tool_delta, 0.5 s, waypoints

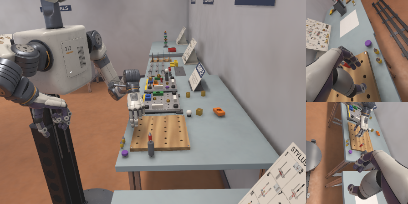R -318 334 622, 0 100 0, 55 0 84, 39, tips 15 20 124, 24 74 126, 6 74 125, -10 40 66, -22 39 59. L -120 516 991, 0 100 0, -17 0 99, 44, tips 15 -17 125, 24 -76 125, 6 -76 125, -10 -40 66, -21 -39 59. Base. Camera 589, -2 39 92, 100 5 0

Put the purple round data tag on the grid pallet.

R500500500500500500500t500500500i499500500m500501500r500500500l500500500 L560362524501500493499t500500499i500500500m500500500r500500500l500499500
